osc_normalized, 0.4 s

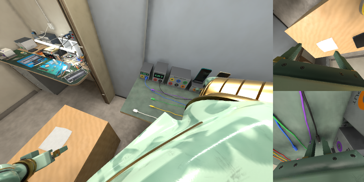R 33 -773 28, -30 -26 -92, 66 -75 0, 22. L 373 239 144, 40 -9 -91, 19 98 -1, 110. Base. Head -40 51. Camera 96 -48 660, 48 -40 -78, -64 -77 0

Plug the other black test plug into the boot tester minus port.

[0.000, -0.006, -0.068, -0.009, 0.008, -0.008, 0.60, 0.000, 0.000, 0.000, 0.000, 0.000, 0.000, -1.00, 0.000, 0.000, 0.000, 0.000, 0.000]
